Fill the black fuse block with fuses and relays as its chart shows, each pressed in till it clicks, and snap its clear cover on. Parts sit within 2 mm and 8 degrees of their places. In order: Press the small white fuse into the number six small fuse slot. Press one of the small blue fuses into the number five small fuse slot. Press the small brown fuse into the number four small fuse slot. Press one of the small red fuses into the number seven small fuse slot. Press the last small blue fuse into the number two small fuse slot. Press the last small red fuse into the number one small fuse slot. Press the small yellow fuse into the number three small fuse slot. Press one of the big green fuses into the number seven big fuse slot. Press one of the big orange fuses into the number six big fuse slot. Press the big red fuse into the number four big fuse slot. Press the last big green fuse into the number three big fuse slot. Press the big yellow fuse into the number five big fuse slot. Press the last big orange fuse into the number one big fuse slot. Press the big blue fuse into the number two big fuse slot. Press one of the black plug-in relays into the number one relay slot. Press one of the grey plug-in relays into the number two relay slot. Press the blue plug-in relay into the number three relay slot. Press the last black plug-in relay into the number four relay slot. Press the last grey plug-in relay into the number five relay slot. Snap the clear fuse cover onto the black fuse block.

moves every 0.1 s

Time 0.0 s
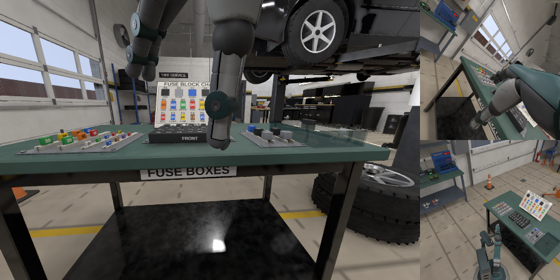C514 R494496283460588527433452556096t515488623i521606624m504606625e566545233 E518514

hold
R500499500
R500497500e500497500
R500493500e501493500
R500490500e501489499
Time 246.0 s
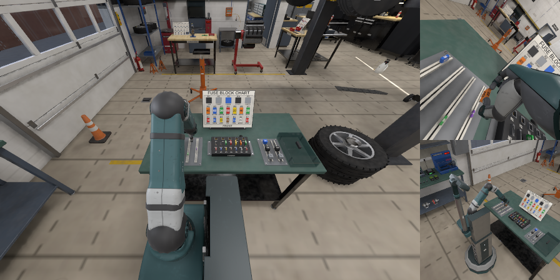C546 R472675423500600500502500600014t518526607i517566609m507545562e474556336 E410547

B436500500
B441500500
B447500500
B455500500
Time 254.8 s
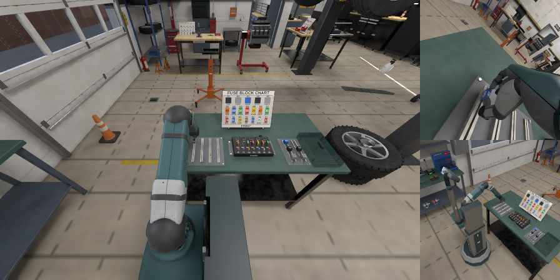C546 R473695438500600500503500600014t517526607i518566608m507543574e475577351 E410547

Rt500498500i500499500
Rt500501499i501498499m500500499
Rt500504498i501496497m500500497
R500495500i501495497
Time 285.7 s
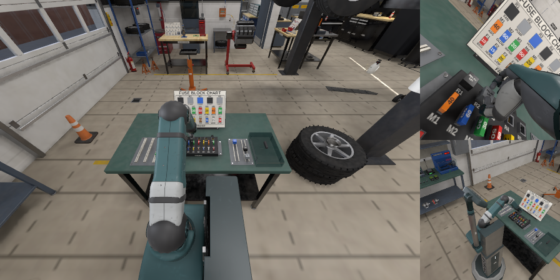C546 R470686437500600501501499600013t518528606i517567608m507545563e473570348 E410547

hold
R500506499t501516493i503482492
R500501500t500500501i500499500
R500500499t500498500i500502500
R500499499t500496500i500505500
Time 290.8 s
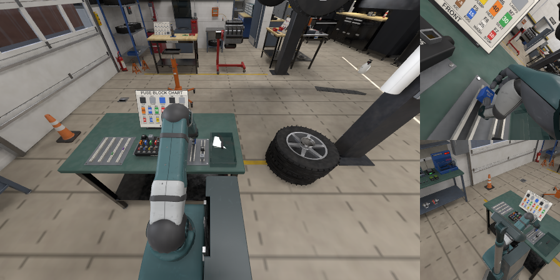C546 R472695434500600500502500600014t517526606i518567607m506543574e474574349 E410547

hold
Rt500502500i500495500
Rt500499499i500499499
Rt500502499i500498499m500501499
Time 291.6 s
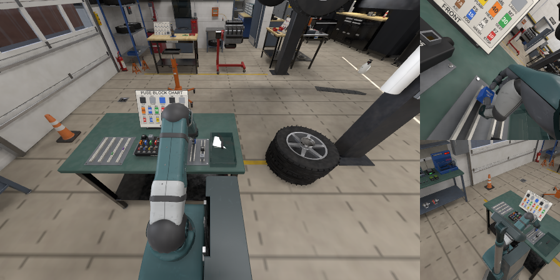C546 R472693434500600500502500600013t517527607i518565608m506543570e474573348 E410547

R499472501m500500497
R499461502i501493497m500500497
R498460504
R496466507m500500497
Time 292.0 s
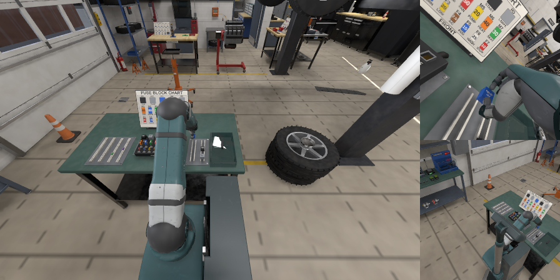C546 R472679435500600500502500600013t517527607i517565608m506543567e474565343 E410547

R496478507
R498491503
R499498501500500500500m500501498
hold
hold
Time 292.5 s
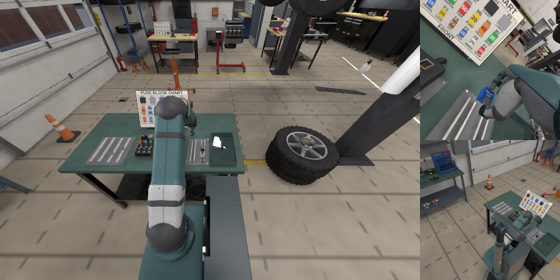C546 R471674436500600500502500600013t517527607i517565608m506544563e473563342 E410547

B503500500
B512500500
B524500499
B537500499
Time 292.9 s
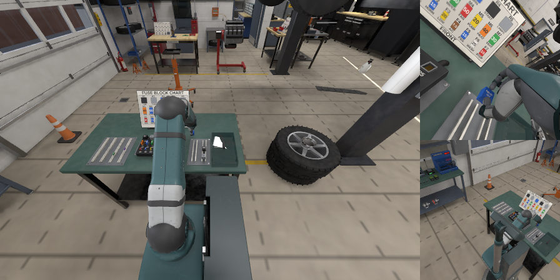C546 R470674436499600500502500600013t517527607i517565608m506544563e472563342 E410547

B547500499
B556500499
B561500498
B565500498
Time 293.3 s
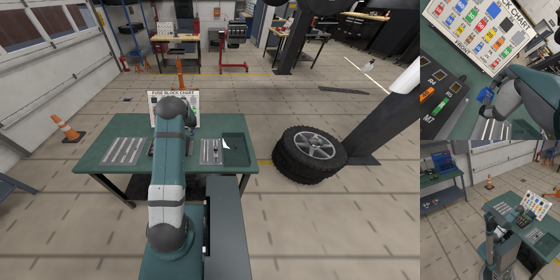C546 R471674436500600500502500600013t517527607i517565608m506544563e473563342 E410547

B565500498
B562500498
B556500498
B549500499
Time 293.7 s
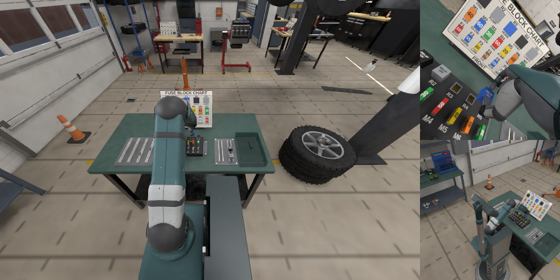C546 R471674436500600500502500600013t517527607i517565608m506544563e474563342 E410547

B539500499
B528500499
B515500500
hold
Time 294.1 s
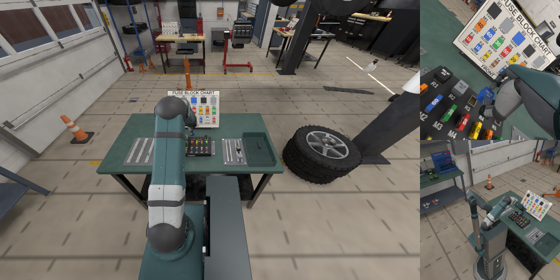C546 R471674436500600500502500600013t517527607i517565608m506544563e474563342 E410547

hold
hold
hold
hold
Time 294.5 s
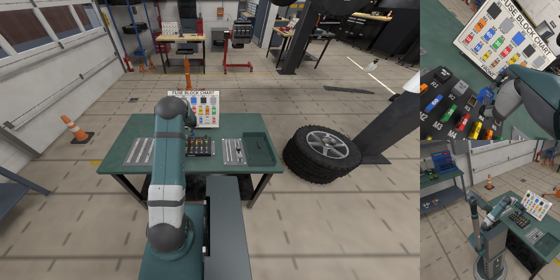C546 R471674436500600500502500600013t517527607i517565608m506544563e474563342 E410547

hold
hold
R498509500
R497518500500499500500
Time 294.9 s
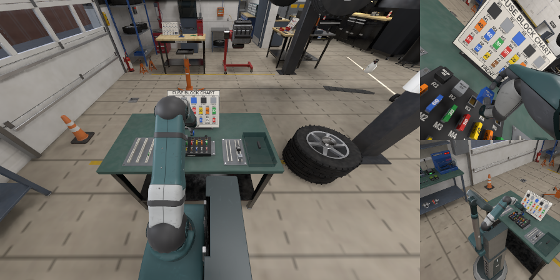C546 R471675437500600500502500600013t517527607i517565608m506544563e473564342 E410547

R498520500
R499517500
R499512499
R500507499
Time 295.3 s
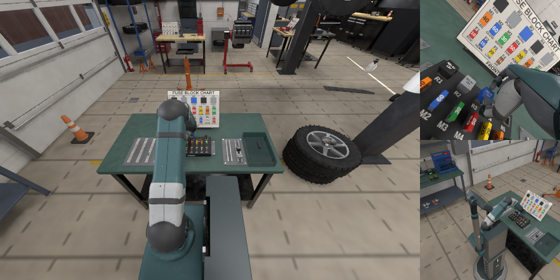C546 R470683436500600500501500600013t517527607i517565608m506544563e473568345 E410547

R500503500
hold
hold
Rt502513495i503486493m500500501
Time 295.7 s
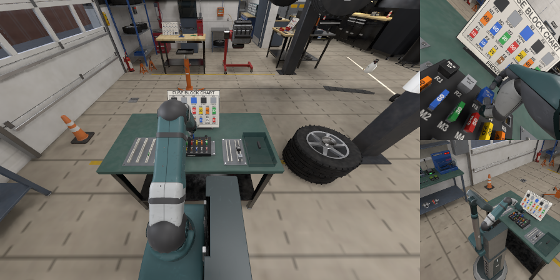C546 R470683437500600500501500600013t517527607i517565608m506544563e473568345 E410547

R500502499t503523489i505478486m500500502
R500503499t504529483i507473480m500500501
R500504499t503530482i506473480m500501499
R501506500t503531481i507472480
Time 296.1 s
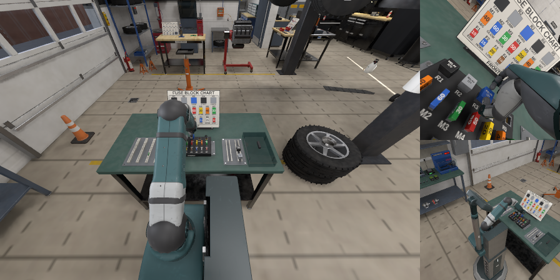C546 R470684437500600500501500600013t518527608i517565608m506545564e473568346 E410547

R501508499
R500509499
R500512499
R500514499
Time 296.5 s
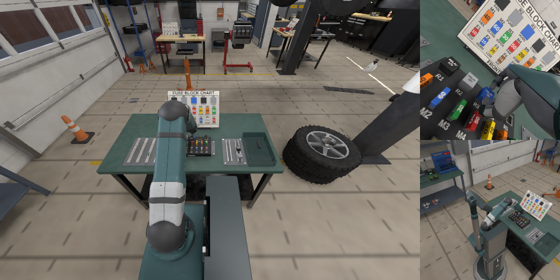C546 R470685437500600501501499600013t518527608i518565607m506545563e473569347 E410547

R500515499
hold
hold
R500507500t501517492i503484492
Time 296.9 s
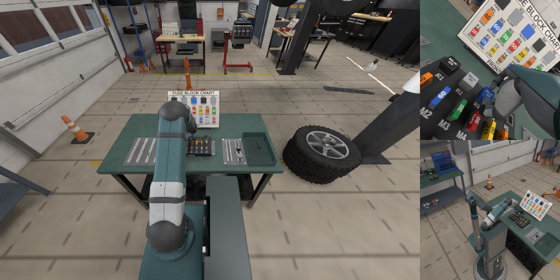C546 R470685437500600501501499600013t518527607i517565607m506545563e473570347 E410547

R500501500t500500501i500499500
R500499500t500498500i500502500
R500498499t500495500i500504500
R500490494t499494499i499507500m500499503
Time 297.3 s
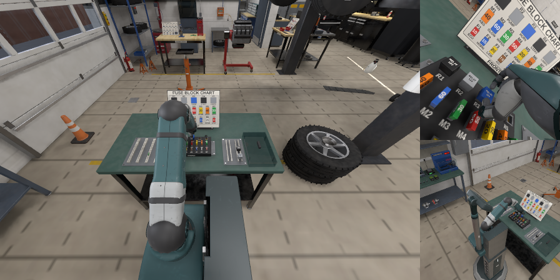C546 R470685436500600500501500600018t518524608i517568607m506545563e473569346 E410547

R500484486t499497499m500499506
R501488471m500498507
R501495458500500500500m500499507
R501499459m500500505
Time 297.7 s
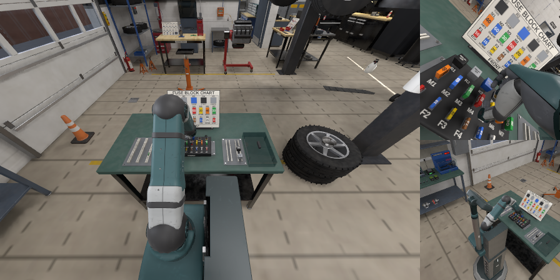C546 R470680422500600500501500600021t517522607i517572607m506543572e473560339 E410547

R501500469
R501501483
Rm500500501
hold
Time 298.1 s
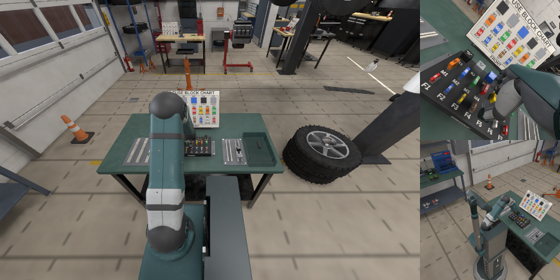C546 R471681416500600500501500600021t517522607i517572607m506544574e473557336 E410547

hold
B497500500
B490500500
B479500500
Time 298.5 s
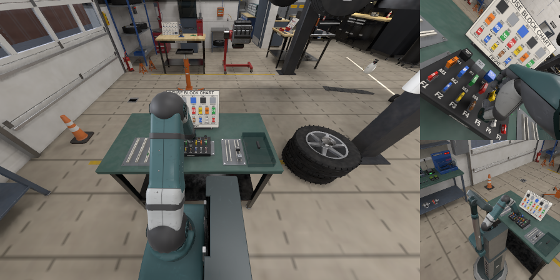C546 R471681416500600500501500600021t517522607i517572607m506544574e473557336 E410547

B468500500
B458500501
B449500501
B442500501
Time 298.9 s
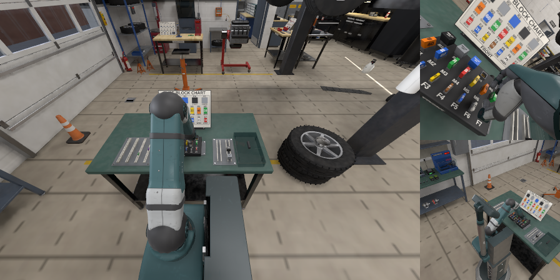C546 R471681416500600500501500600021t517522607i517572607m506544574e471557336 E410547

B437500501
B433500501
B432500501
B433500501
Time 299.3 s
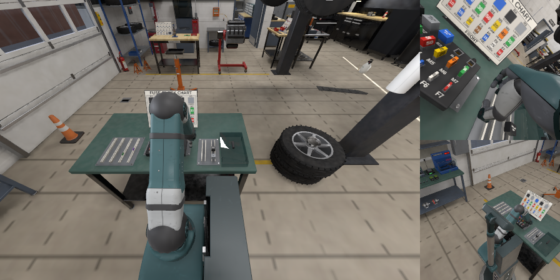C546 R471681416500600500501500600021t517522607i517572607m506544574e470557336 E410547

B436500501
B440500501
B446500501
B454500501
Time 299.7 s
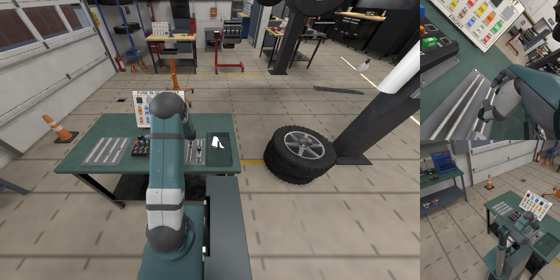C546 R470681416500600500501500600021t517522607i517572607m506544574e470557336 E410547

B463500500
B474500500
B485500500
hold
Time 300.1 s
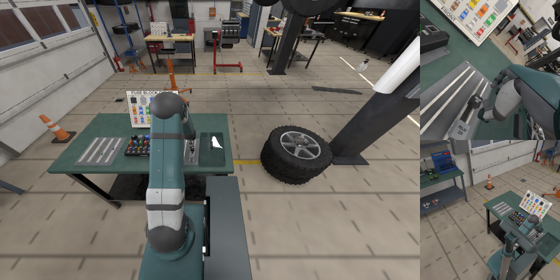C546 R470681416500600500501500600021t517522607i517572607m506544574e472557336 E410547

hold
hold
hold
hold
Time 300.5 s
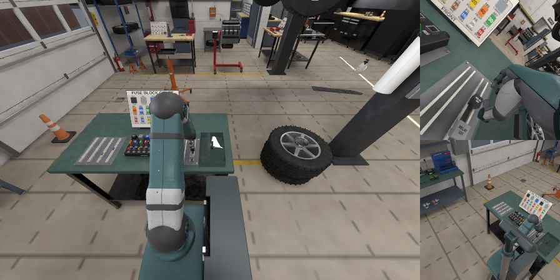C546 R471681416500600500501500600021t517522607i517572607m506544574e473557336 E410547

hold
hold
R501510500
R502520500500501500500
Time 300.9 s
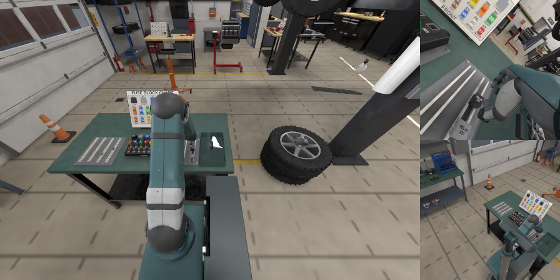C546 R471684416500600500501500600021t517522607i517572607m506544574e473558337 E410547

R502526501
R501527501
R501522500
R500515499
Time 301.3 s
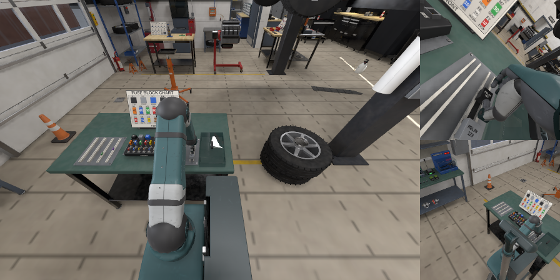C546 R471694416500600500502500600021t517522607i517572607m506544574e474564343 E410547

R500507499
R500502500
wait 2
Rt501505499i501495500
hold
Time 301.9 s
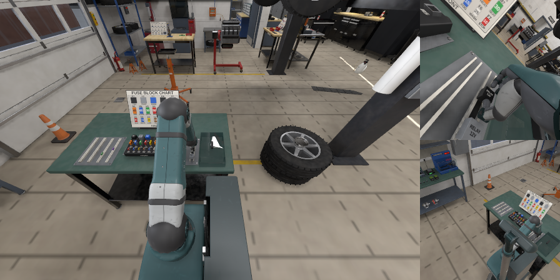C546 R471695416500600500502500600020t517523607i517571607m506544574e474566344 E410547

Ri501495500
Rt500502500i500495500
Ri500495500
Rt500498500i499500500
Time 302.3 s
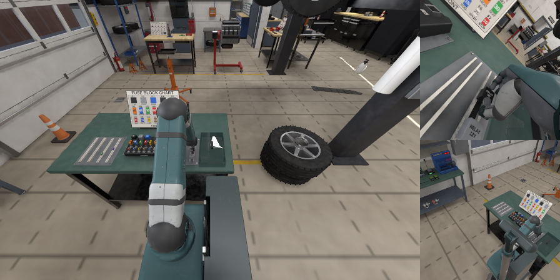C546 R471695416500600500502500600013t517526606i517565608m506544574e474566344 E410547

Rt500500499i501499499m500500499
Rt500503499i501497498m500500497
R500498500t500506499i501493498
R500488500m500500497
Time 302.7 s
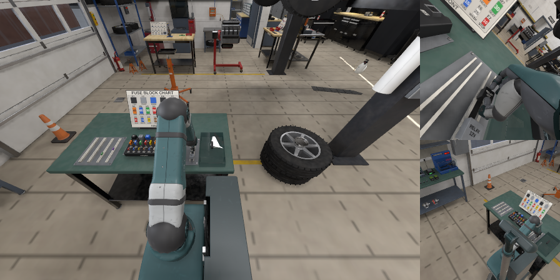C546 R471694416500600500502500600013t517526607i518565608m506544571e474566343 E410547

R500477501m500500497
R500466508t500506497m500500497
R499462517m500500497
R499468531m500500497
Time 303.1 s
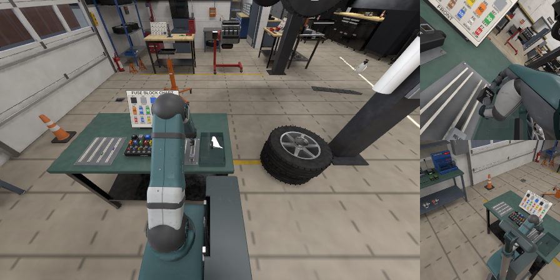C546 R471680422500600500502500600013t517527607i517565609m506544568e474559338 E410547

R499478541
R499486539500500500500m500500497
R499489530
R499493515
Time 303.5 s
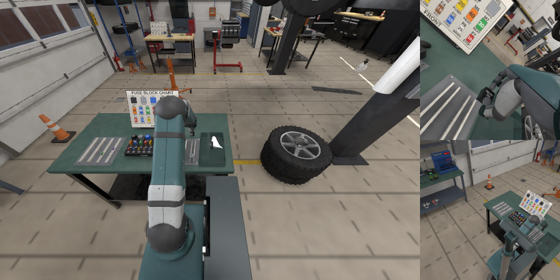C546 R471674436500600500502500600013t517527607i517565609m506544564e473562341 E410547

Rm500501498
R500500501
hold
R500500500
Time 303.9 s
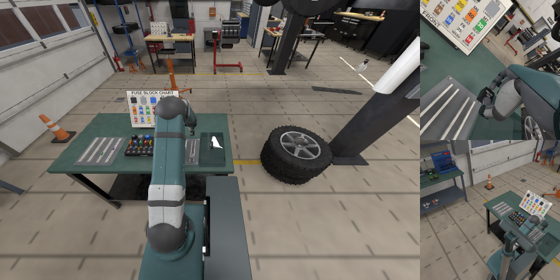C546 R471674437500600500502500600013t517527607i517565609m506545563e473563342 E410547

B506500500
B517500500
B530500500
B541500500
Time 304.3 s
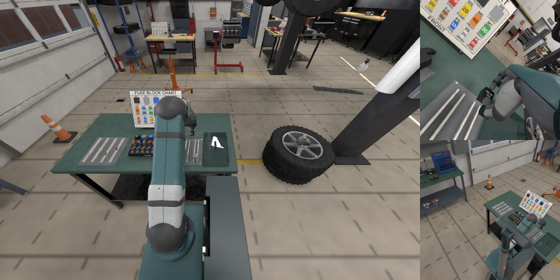C546 R471674437500600500502500600013t517527607i517565609m506545563e475563341 E410547

B551500499
B558500499
B562500499
B565500499
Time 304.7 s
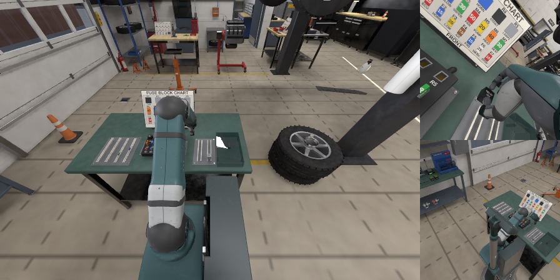C546 R471674437500600500502500600013t517527607i517565609m506545563e477563341 E410547

B565500499
B563500499
B557500500
B551500500
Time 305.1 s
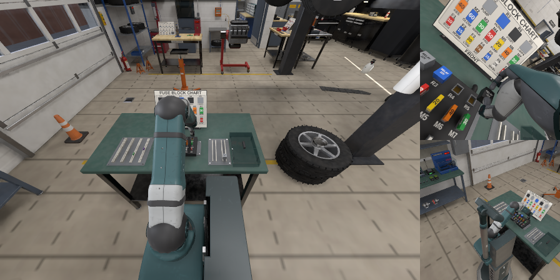C546 R471674437500600500502500600013t517527607i517565609m506545563e477563341 E410547

B541500500
B530500499
B518500500
hold
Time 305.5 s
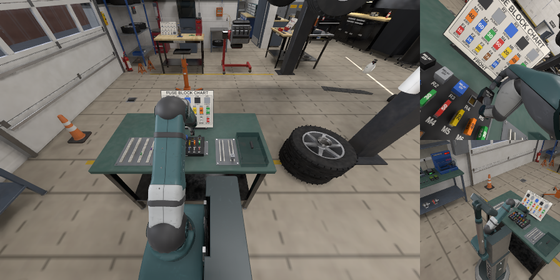C546 R471674437500600500502500600013t517527607i517565609m506545563e474563342 E410547

hold
hold
hold
hold
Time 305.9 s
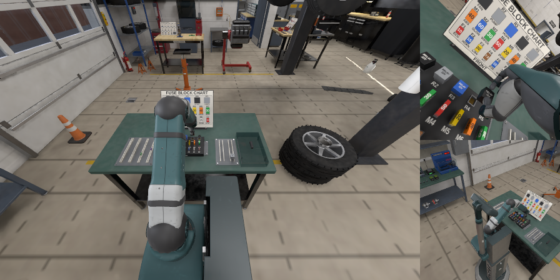C546 R471674437500600500502500600013t517527607i517565609m506545563e474563342 E410547

hold
hold
R498509500500499500500
R495518500
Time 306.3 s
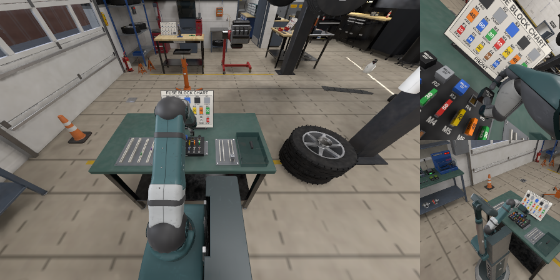C546 R470676437500600500501500600013t517527607i517565609m506545563e473564342 E410547

R496520501
R498517501
R499512499
R500507499
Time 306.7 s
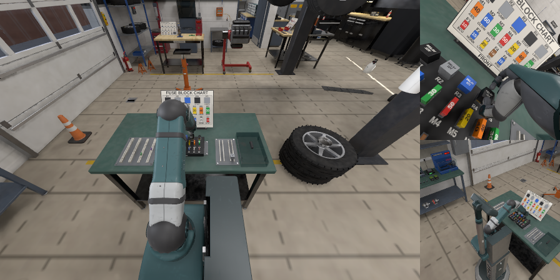C546 R469682437500600500501500600013t517527607i517565609m506545563e473568345 E410547

R500503500
hold
hold
R500502499t500512495i503486492m500500502
Rt502522489i505477485
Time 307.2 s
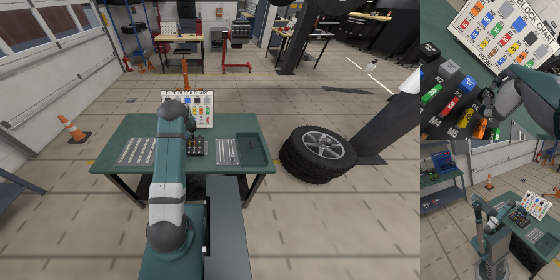C546 R469683437500600500501500600013t517527607i517565609m506545563e473568346 E410547

R501503499t503529483i507472479m500500501
R501504499i506472479m500500499
R501506499t503530482i506471479
R500509499
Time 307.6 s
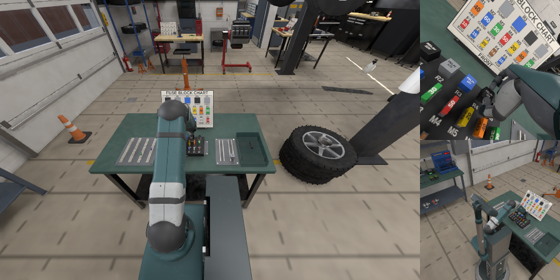C546 R470684437500600500501500600013t518527607i518565608m506545564e473569346 E410547

R500511499
R500512499
R500514499
R500516499
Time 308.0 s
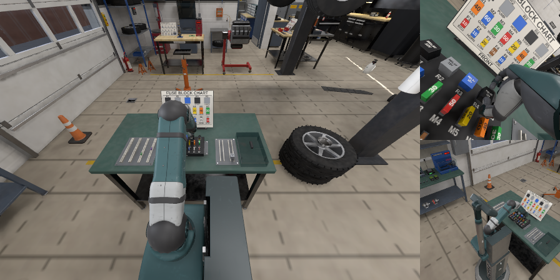C546 R470685437500600501501499600013t518527607i518565608m506545563e473569347 E410547

hold
R499512498
hold
hold
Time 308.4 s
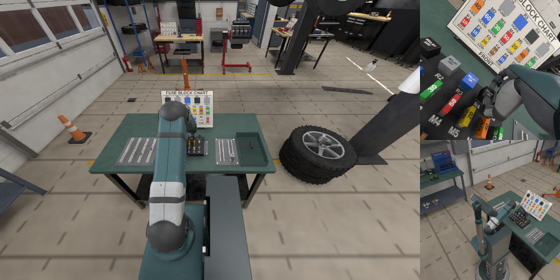C546 R470686437500600501501499600013t517527607i518566608m506545563e473570347 E410547

R499505498t501517492i502483492
R499501499t500500501i500499500
R500500499t500498500i500502500
R500498498t500495500i501504500
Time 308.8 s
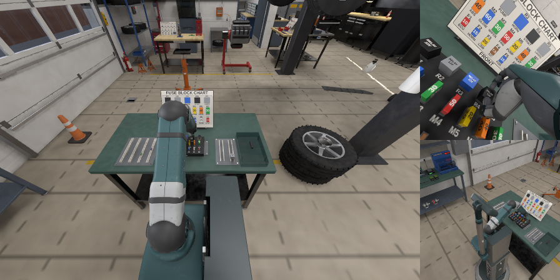C546 R470685436500600500501500600014t517526607i518567608m506545563e473570346 E410547

R500491495t500494500i500506500m500499503
R500484489t500496499i499505500m500499506
R501487475i499502500m500499507
R501494461m500500506
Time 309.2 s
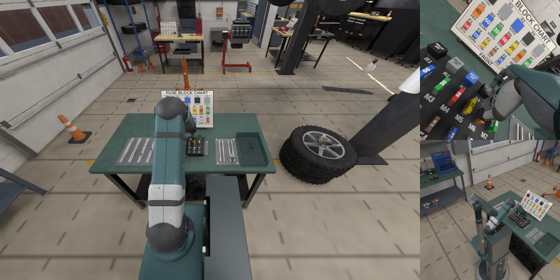C546 R470681429500600500501500600021t517522606i517572608m506543570e473564342 E410547

R501499454m500500505
R501500452
R501500453
R501500455
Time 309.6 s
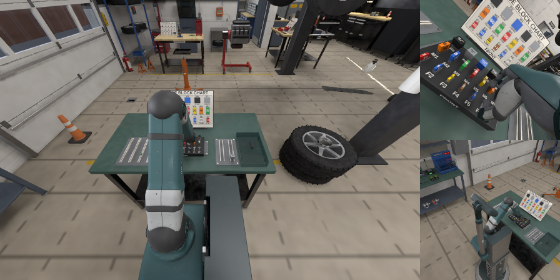C546 R470681409500600501501499600021t517522606i517572608m506543574e473555334 E410547

R501500463
R500500473499500500500
R500500485
hold
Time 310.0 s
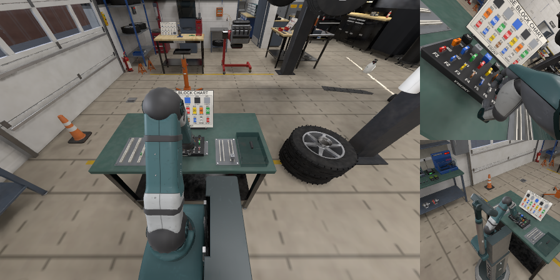C546 R470681398500600500501500600021t517522606i517572608m506543574e473550329 E410547

hold
hold
hold
B499500500
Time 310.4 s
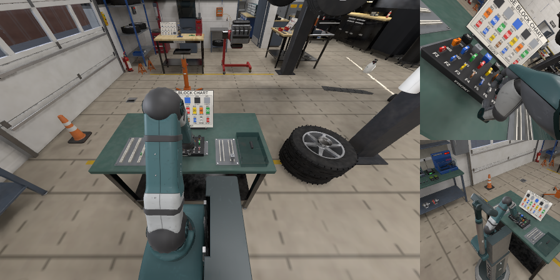C546 R470681399500600500501500600021t517522606i517572608m506543574e473550329 E410547

B494500500
B483500500
B470500500
B459500500
